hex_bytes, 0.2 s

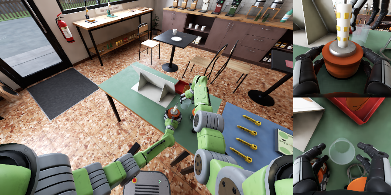R 340 690 546, 1 98 17, 100 0 -2, 81, tips 18 -49 147, 18 47 147, -18 47 146, -18 -47 147. L 219 740 452, 34 21 92, 94 0 -34, 83, tips 18 51 147, 18 -49 147, -18 -49 147, -18 51 147. Base. Camera 771, 0 76 65, 100 0 0

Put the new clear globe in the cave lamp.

7E38068A38008008006B580281F8008007DB8008007DB800800825800800800800800800800760800800800800800800800800800800800800800800800
